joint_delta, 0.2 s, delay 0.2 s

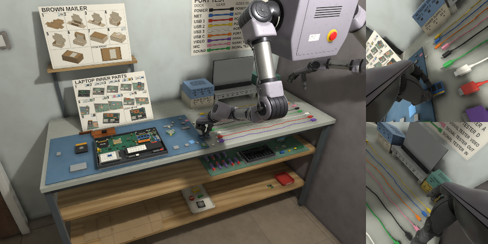R joints -37 43 125 26 -44 13, 320 -370 173, 0 0 -100, 97 25 0, 96, tips 15 -12 123, 26 105 124, 5 106 125, -16 106 122, -40 102 103. L joints -39 1 102 -25 -30 28, 222 317 28, -2 13 -99, -98 -19 -1, 1, tips 14 -38 125, 22 -64 126, 5 -43 72, -11 -40 64, -27 -38 57. Torso joints 628. Base. Camera -831 858 814, 80 -31 -52, -36 -93 0

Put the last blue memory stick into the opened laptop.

Rt500500500i500500500m500500500r500500500 L476499582535447457499t502486495i499512496m500500495r500500496l500500497 B500500500
